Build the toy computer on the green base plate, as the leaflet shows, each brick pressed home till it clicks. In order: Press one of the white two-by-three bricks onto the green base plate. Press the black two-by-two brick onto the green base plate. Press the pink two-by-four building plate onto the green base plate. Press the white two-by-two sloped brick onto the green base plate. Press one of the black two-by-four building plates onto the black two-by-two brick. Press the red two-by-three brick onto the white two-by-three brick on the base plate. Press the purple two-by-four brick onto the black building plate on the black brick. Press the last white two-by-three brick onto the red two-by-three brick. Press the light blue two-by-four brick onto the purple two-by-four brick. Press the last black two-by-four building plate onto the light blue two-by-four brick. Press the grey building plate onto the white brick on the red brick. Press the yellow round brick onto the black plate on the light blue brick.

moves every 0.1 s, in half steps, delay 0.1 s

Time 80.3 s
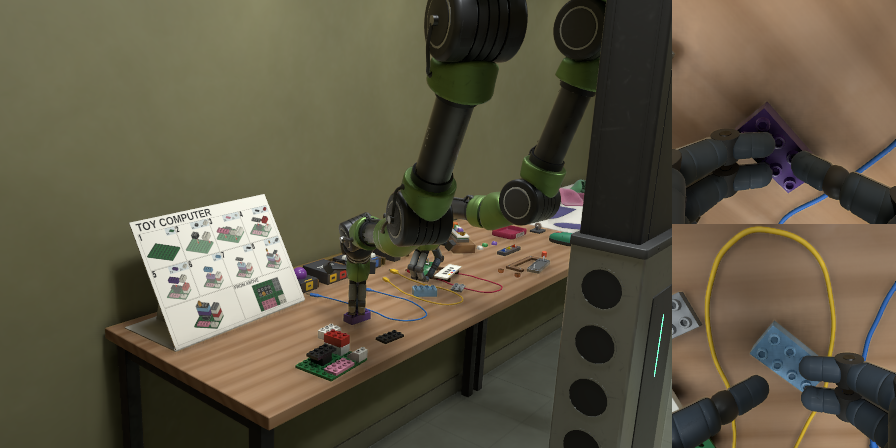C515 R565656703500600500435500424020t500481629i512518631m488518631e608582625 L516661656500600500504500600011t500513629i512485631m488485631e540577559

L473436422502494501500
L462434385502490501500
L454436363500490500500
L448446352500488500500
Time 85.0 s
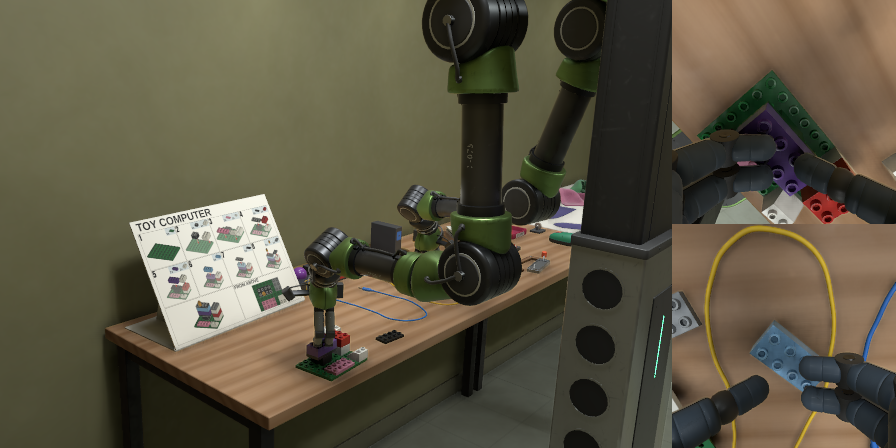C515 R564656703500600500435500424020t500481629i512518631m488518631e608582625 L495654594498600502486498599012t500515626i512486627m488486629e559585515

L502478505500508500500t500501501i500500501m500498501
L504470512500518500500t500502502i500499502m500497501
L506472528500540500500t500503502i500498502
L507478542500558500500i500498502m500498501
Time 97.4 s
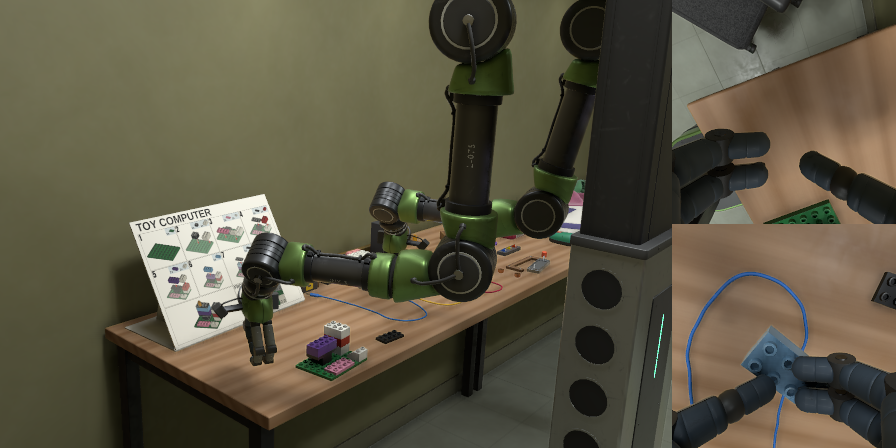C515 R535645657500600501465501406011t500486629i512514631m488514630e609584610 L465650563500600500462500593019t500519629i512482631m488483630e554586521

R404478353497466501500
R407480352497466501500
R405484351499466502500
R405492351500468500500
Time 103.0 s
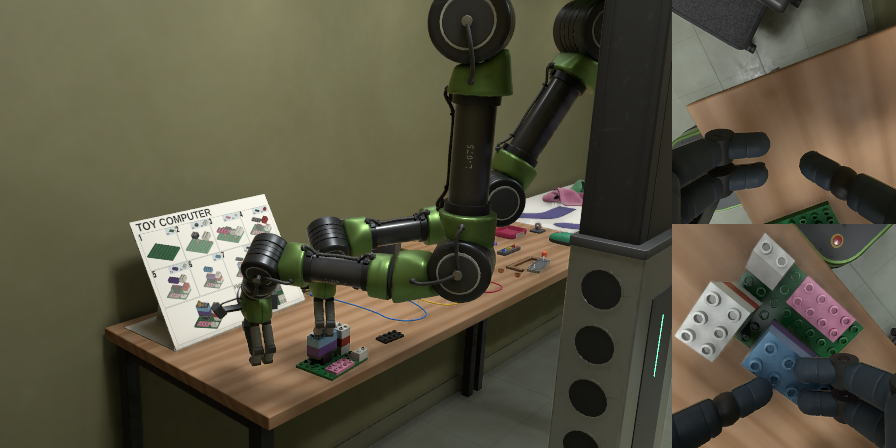C515 R495648594500600502515502401014t500484627i512515629m488516628e581574594 L465650563500600500462500593019t500519629i512482631m488483630e554586521

R550474542500506500500t500498502i500502501m500501502
R576484568500510500500i500502501m500502502
R600502588498512499500t500498502
R612512597498514499500
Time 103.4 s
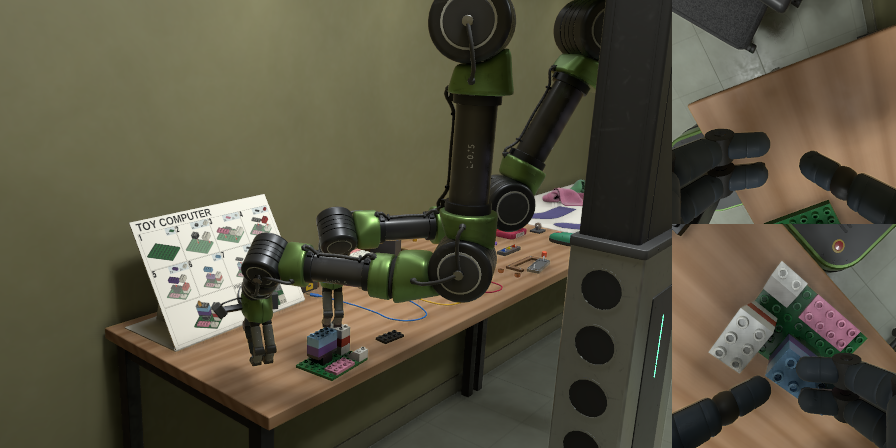C515 R506645604500600502510502401018t500482629i512517630m488517630e593580599 L465650563500600500462500593019t500519629i512482631m488483630e554586521

R615524599498514499500
R615532599500514500500
R611538594500514500500
R603544587500512500500
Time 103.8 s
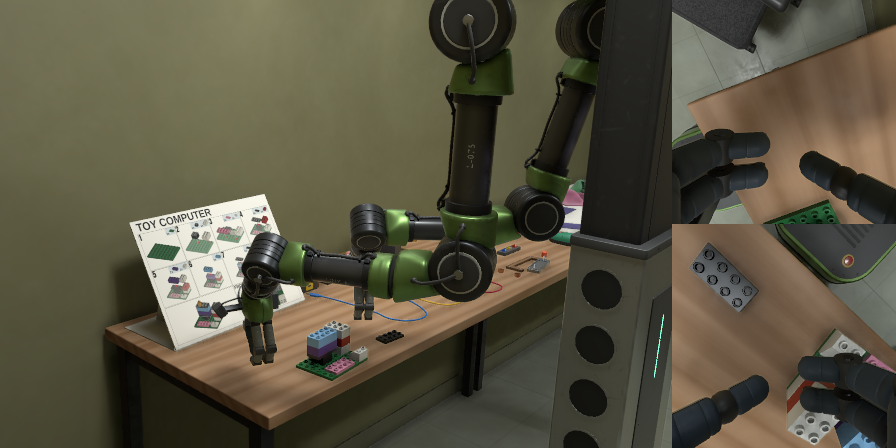C515 R522649618500600500503500400019t500481629i512518631m488517630e610585604 L465650563500600500462500593019t500519629i512482631m488483630e554586521

R579544566500510500500
R555542546
R530528523
R513516510
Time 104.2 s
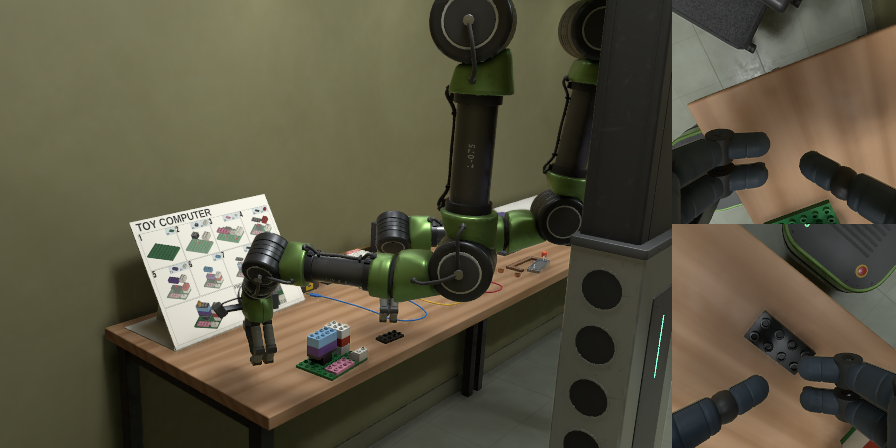C515 R534656629500600500498500400019t500481629i512518631m488517630e619586605 L465650563500600500462500593019t500519629i512482631m488483630e554586521

R506506502
hold
hold
hold
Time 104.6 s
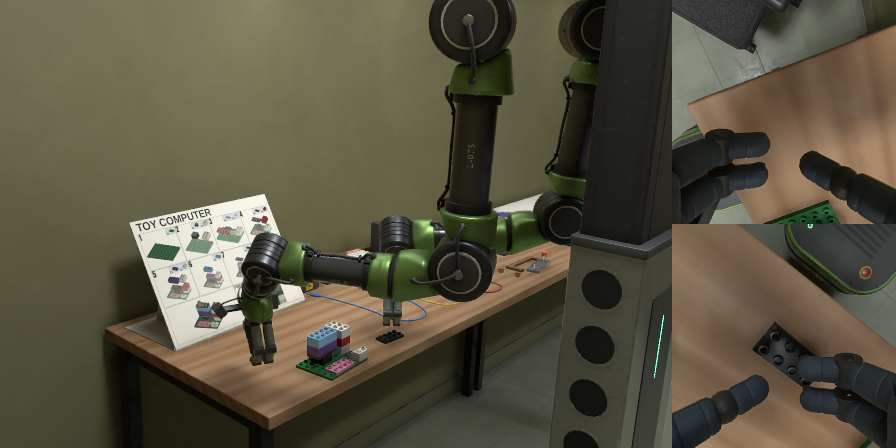C515 R535657630500600500498500400019t500481629i512518631m488517630e619586605 L465650563500600500462500593019t500519629i512482631m488483630e554586521

R503518499
R503536497
R503544497
R503538499
R503524499
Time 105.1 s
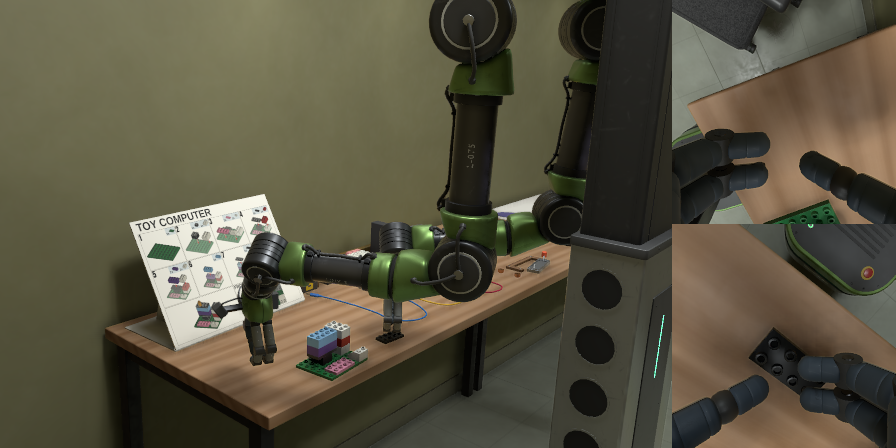C515 R535662630500600500498500400019t500481629i512518631m488517630e618586605 L465650563500600500462500593019t500519629i512482631m488483630e554586521

Rt500504500i500496500m500496500
R501506498t500505500i500495500
Rt500505500i500495500m500495500
R500502500t500505500i500498500m500496500
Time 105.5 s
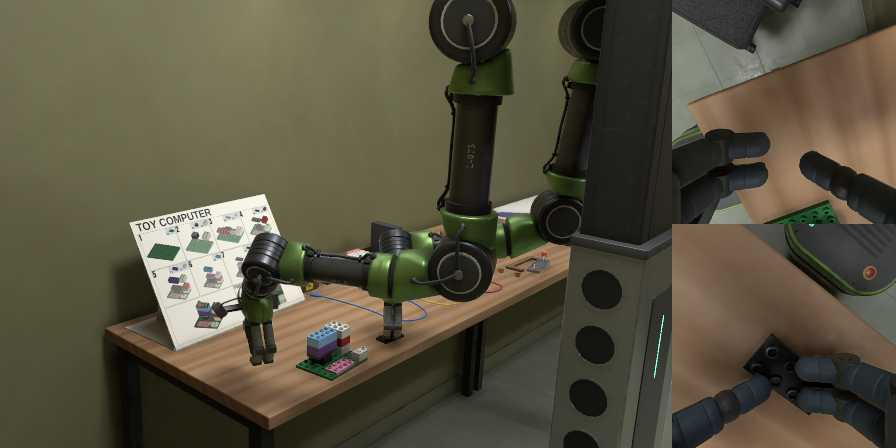C515 R535665630500600500498500400013t500484630i512515631m488515630e618585605 L465650563500600500462500593019t500519629i512482631m488483630e554586521

R502502501t500502499i500498499m500499500
Rt500503497m500498499
Ri500497498
hold
Rt500502499
hold
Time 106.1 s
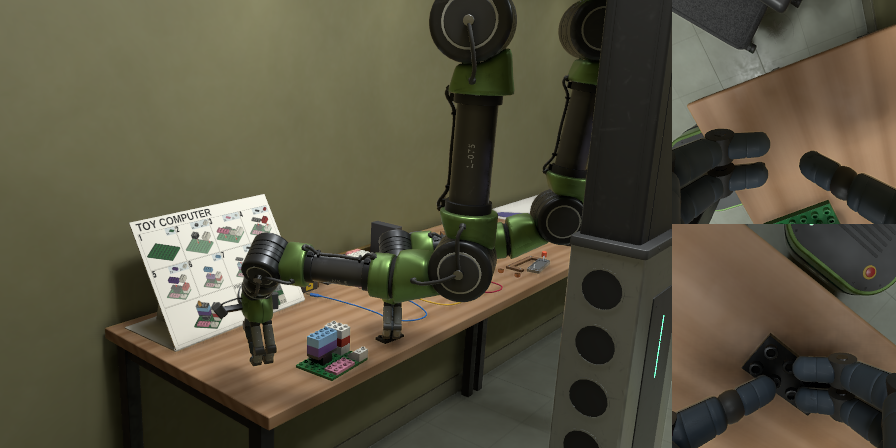C515 R535665630500600500498500400011t500486628i512514631m488514630e618585605 L465650563500600500462500593019t500519629i512482631m488483630e554586522

Rt500504498i500496498m500497498
R501490498
R498466495
R478438480500498500500t500506497i500495497m500496498
R451416456500494500500
R423408430500490500500
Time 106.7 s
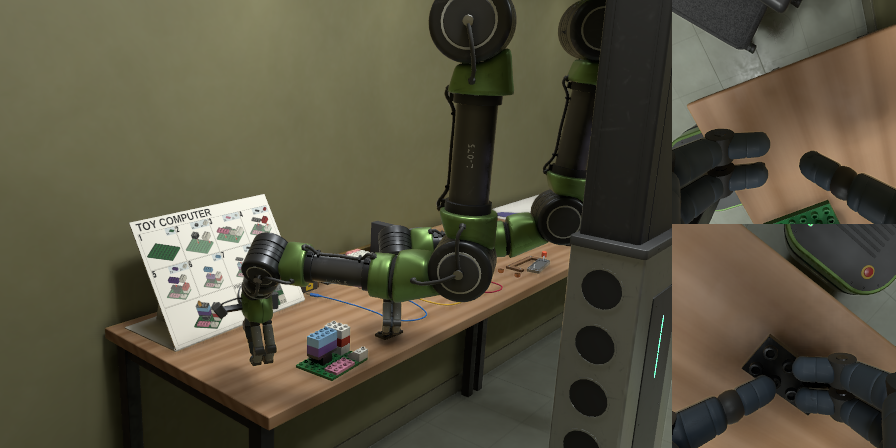C515 R533659628500600500499500400011t500486628i512514630m488514630e617585605 L465650563500600500462500593019t500519629i512482631m488483630e554586521

R400414410500488500500
R388426399500486500500
R381442394500486500500
R381460394499486502500
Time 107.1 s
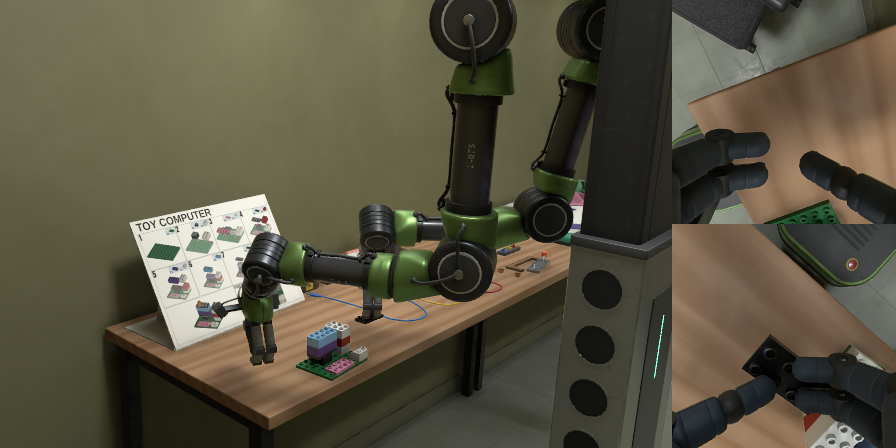C515 R517646614500600501505501400011t500486628i512514630m488514630e602583602 L465650563500600500462500593019t500519629i512482631m488483630e554586521

R388480399497486501500
R407498415497488501500
R434512439
R462516465499496502500
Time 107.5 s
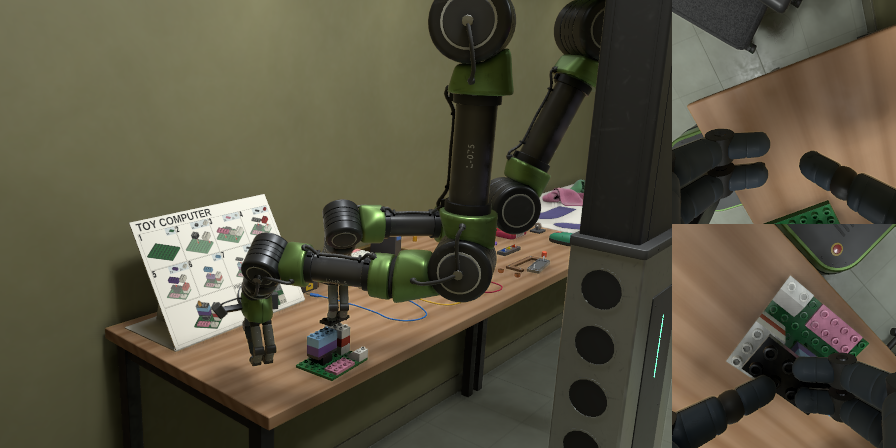C515 R499643598500600500513500401011t500486628i512514630m488514630e585576596 L465650563500600500462500593019t500519629i512482631m488483630e554586521

hold
R498504495
hold
hold
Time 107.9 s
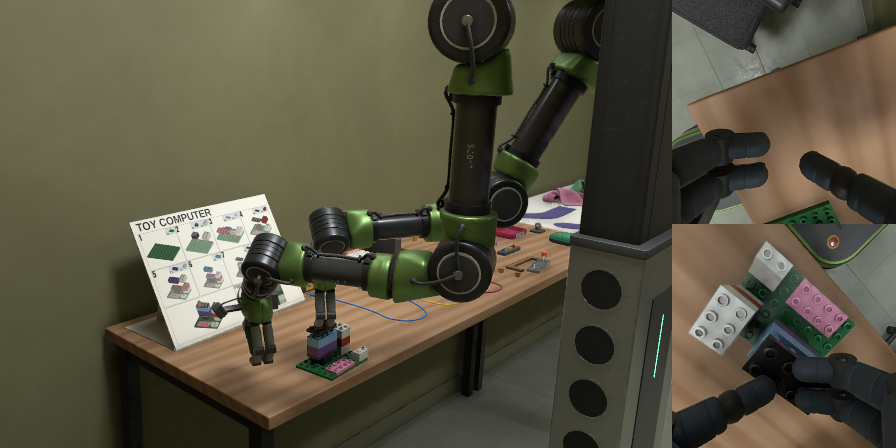C515 R496645595499600500514500401011t500486628i512514630m488514630e582575595 L465650563500600500462500593019t500519629i512482631m488483630e554586521

hold
R503502499504498502500
R504506500506498500500
R507508499
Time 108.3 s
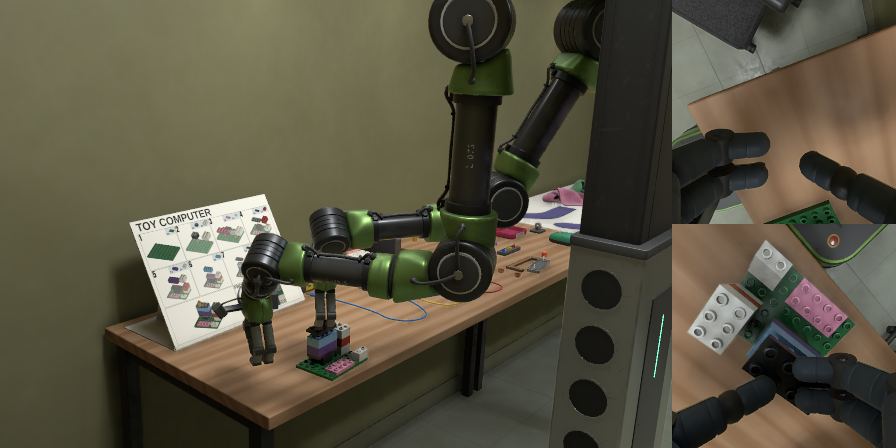C515 R496645594499600502515502401011t500486628i512514630m488514630e583575595 L465650563500600500462500593019t500519629i512482631m488483630e554586521

R504508500
R503506499
hold
R501500498
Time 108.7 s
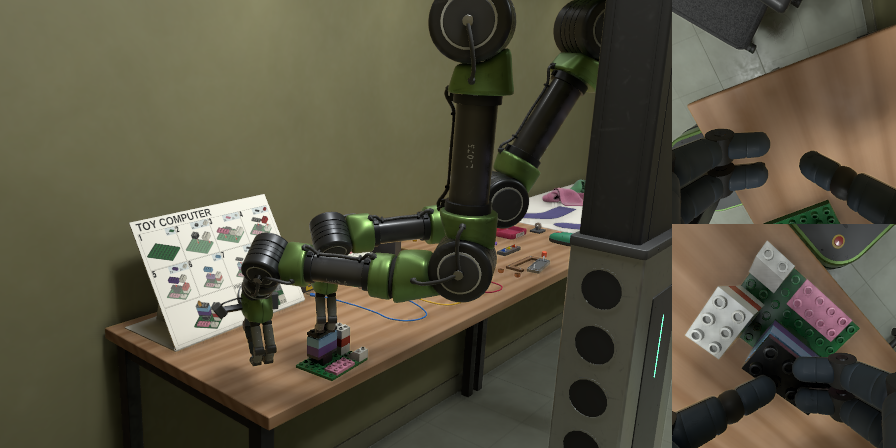C515 R496646594499600503515503401011t500486628i512514630m488514630e582575594 L465650563500600500462500593019t500519629i512482631m488483630e554586521

R503500497
R506500500
R507500503
R505500504
R502502505
R501506503
